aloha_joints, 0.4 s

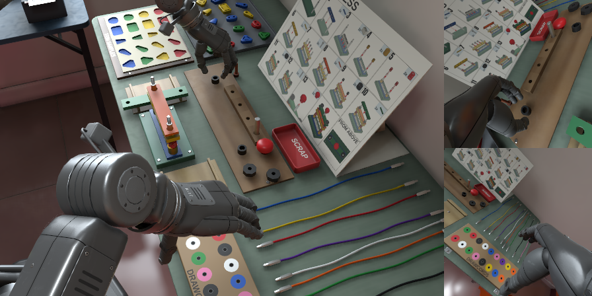R joints 126 73 -94 128 -96 74 -137, 438 -255 246, 0 0 -100, 97 25 0, 96, tips 15 -12 123, 21 106 124, 4 106 125, -13 107 122, -28 104 102. L joints 107 57 -116 81 106 -34 -14, 612 334 43, 0 0 -100, -87 50 0, 35, tips 15 -22 124, 24 -71 126, 6 -72 125, -10 -40 66, -21 -40 59. Torso joints 175. Camera 377 -574 784, 18 64 -74, 96 -28 -1
[1.861, 0.990, -2.028, 1.409, 1.848, -0.587, -0.238, 0.37, 0.015, -0.022, 0.124, 0.024, -0.071, 0.126, 0.006, -0.072, 0.125, -0.010, -0.040, 0.066, -0.021, -0.040, 0.059, 2.200, 1.281, -1.636, 2.240, -1.673, 1.298, -2.387, 1.00, 0.015, -0.012, 0.123, 0.021, 0.106, 0.124, 0.004, 0.106, 0.125, -0.013, 0.107, 0.122, -0.028, 0.104, 0.102, 0.175]

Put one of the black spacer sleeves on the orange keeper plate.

[1.839, 0.971, -2.059, 1.388, 1.874, -0.542, -0.262, 0.31, 0.015, -0.026, 0.124, 0.024, -0.068, 0.125, 0.006, -0.071, 0.125, -0.010, -0.040, 0.066, -0.021, -0.040, 0.059, 2.199, 1.280, -1.636, 2.240, -1.673, 1.298, -2.387, 1.00, 0.015, -0.012, 0.123, 0.021, 0.106, 0.124, 0.004, 0.106, 0.125, -0.013, 0.107, 0.122, -0.028, 0.104, 0.102, 0.175]
